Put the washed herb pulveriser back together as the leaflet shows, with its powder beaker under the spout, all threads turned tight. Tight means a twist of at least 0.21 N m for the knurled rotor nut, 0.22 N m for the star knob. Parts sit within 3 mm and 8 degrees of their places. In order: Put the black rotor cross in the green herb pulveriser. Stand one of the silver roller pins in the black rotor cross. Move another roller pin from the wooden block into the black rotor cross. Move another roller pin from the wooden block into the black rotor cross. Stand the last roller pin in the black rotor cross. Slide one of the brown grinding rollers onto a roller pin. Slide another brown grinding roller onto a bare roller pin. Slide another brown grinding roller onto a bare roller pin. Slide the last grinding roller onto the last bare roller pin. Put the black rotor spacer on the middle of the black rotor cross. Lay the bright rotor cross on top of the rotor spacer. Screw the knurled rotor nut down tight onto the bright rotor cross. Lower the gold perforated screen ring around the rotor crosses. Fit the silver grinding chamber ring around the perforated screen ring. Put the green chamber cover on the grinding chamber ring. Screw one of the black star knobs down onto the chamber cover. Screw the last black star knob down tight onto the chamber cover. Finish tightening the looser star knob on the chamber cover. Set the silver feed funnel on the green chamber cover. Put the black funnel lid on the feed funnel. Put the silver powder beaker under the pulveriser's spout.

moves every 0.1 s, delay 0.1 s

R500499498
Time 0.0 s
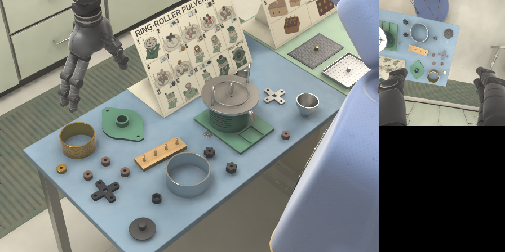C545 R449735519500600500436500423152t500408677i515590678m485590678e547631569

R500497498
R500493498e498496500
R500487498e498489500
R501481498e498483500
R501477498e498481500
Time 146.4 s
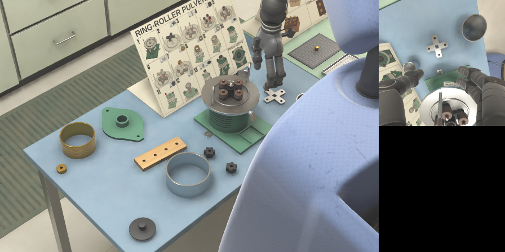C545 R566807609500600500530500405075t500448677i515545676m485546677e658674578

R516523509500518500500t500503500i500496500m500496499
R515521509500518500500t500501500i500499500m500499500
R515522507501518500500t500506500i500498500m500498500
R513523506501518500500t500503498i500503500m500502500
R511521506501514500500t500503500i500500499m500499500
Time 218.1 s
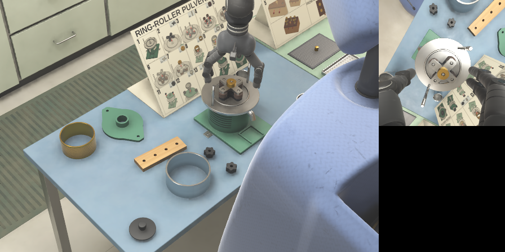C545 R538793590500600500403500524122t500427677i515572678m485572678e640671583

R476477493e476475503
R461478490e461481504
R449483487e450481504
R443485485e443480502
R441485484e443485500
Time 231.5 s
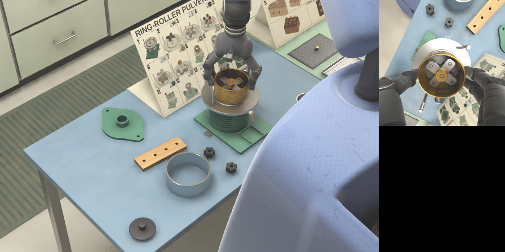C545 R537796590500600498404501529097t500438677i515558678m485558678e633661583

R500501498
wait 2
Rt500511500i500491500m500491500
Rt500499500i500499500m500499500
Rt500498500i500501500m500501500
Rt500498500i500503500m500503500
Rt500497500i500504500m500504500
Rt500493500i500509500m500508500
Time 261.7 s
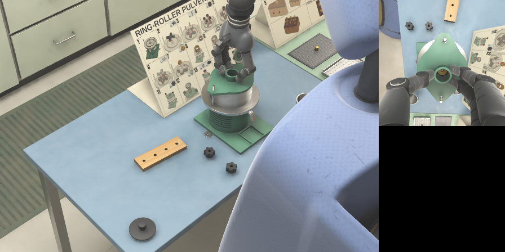C545 R538787590498600500433499574032t500472676i515527678m485526678e639661582

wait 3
Ri500485495
R500499499t500510497i500493498m500493498
R500501499t500499500i500500501m500501500
R499501498t500498500i500502500m500502500
Rt500497500i500503500m500503500
Rt500497500i500504499m500503500
R500499499t500497500m500503500
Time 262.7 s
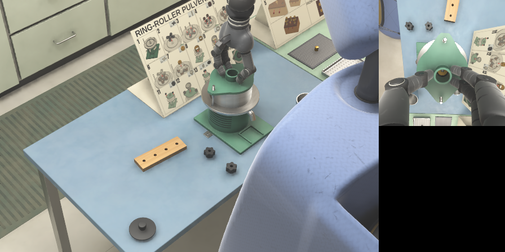C545 R538788590498600500433499574037t500470676i515529678m485529678e639662582

Ri500502500m500502500
Rt500498500
Rt500498500
hold
R500497498
R500494498
R500490498
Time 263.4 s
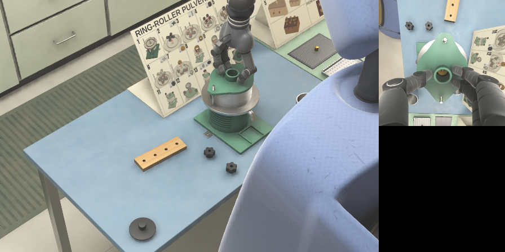C545 R538788590498600500433499574043t500466676i515532678m485532678e639662582

R500486499500500499500
R499487499
R499491498m500501500
R500494498
R500496499
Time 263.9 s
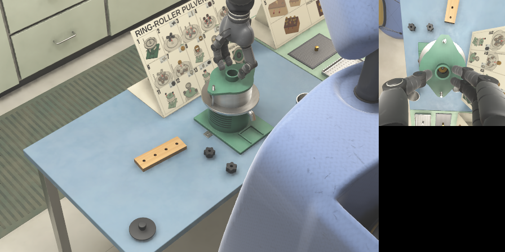C545 R538783590499600500433499574043t500466676i515532678m485532678e639659582

hold
hold
R497492493501499499500
R494487488501496499500t500503500i500497500m500498500
R492488485500487500500t500499500i500499500m500501500e495492500
R493493484500477500500t500500501i500501500m500500501e494493500
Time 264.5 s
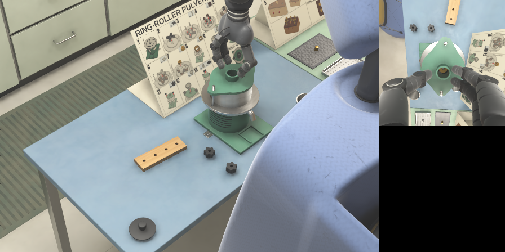C545 R537780588500600501431499572043t500467676i515532678m485532678e638658582

R492496482500468500500i500501500e491493500
R491497480500462500500i500501500
R491497479500459500500m500499500
R491498478500459499500e487494501
R490499478500460499500e485493501
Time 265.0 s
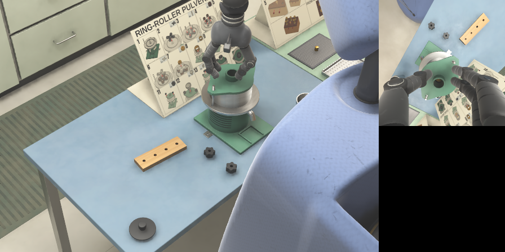C545 R533778579499600501402499519043t500467677i515532678m485532679e634654582

R490500478500460500500e487496501
R491502478500459500500e488497501
R491503480500459500500e488497501
R491505480500460500500e486499501
R491507480500460500500e485500501
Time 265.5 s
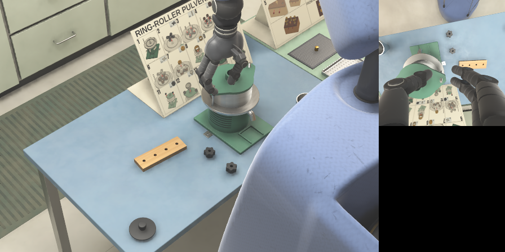C545 R528779568499600501417500445043t500467677i515532678m485532679e625650582

R492510482500459500500e485502501
R492512483500459500500e485503501
R494514485500460500500e485505501
R495516487500460500500e488507502
R495517489500459500500e488507502
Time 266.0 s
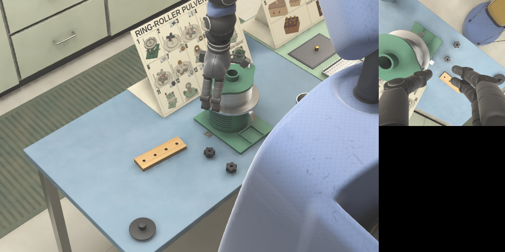C545 R523786559500600500479500402043t500467677i515532678m485532679e615650583

R496520491500460500500
R496527491500466500500e494527505
R497534492501475500500e496537506
R498544494501486500500e492538505
R498550495e491537504
